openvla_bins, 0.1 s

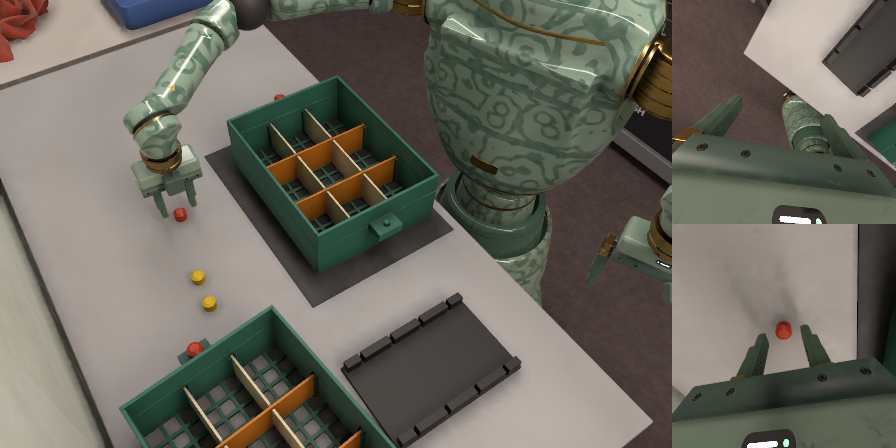R -303 -37 1176, -1 61 79, 87 -38 30, 46. L 414 100 849, 0 62 78, -85 -42 33, 110. Base. Camera 935, 0 -62 -79

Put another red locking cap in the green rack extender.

128 131 131 128 128 128 106 128 128 128 128 128 128 255 128 128 128
